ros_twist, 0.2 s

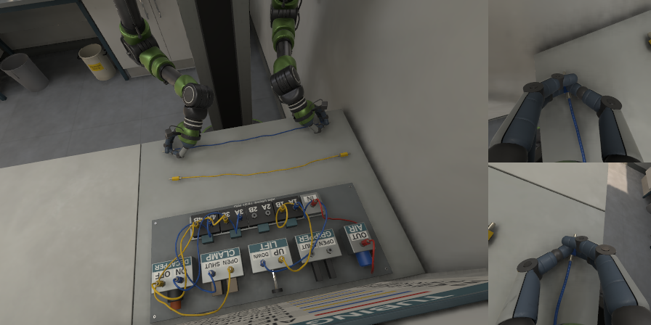R 329 -246 17, 0 -74 -67, -91 -28 31, 0, tips 0 -3 140, 12 -2 142, -12 14 146. L 323 327 18, 0 74 -67, 91 -27 -30, 0, tips 0 3 141, 12 3 141, -12 -14 146. Base. Camera 813 -20 707, -48 4 -87, 17 98 -5

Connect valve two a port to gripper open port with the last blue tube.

right_twist: {linear: {x: 0.000, y: 0.002, z: 0.030}, angular: {x: 0.00, y: 0.00, z: 0.00}}
right_gripper: {position: 0.000}
right_thumb: {thumb_x: 0.000, thumb_y: 0.000, thumb_z: 0.000}
right_index: {index_x: 0.000, index_y: 0.000, index_z: 0.000}
right_middle: {middle_x: 0.000, middle_y: 0.000, middle_z: 0.000}
left_twist: {linear: {x: 0.002, y: -0.002, z: 0.037}, angular: {x: 0.00, y: 0.00, z: 0.00}}
left_gripper: {position: 0.000}
left_thumb: {thumb_x: 0.000, thumb_y: 0.000, thumb_z: 0.000}
left_index: {index_x: 0.000, index_y: 0.000, index_z: 0.000}
left_middle: {middle_x: 0.000, middle_y: 0.000, middle_z: 0.000}
cmd_vel: {linear: {x: 0.000, y: 0.000}, angular: {z: 0.00}}
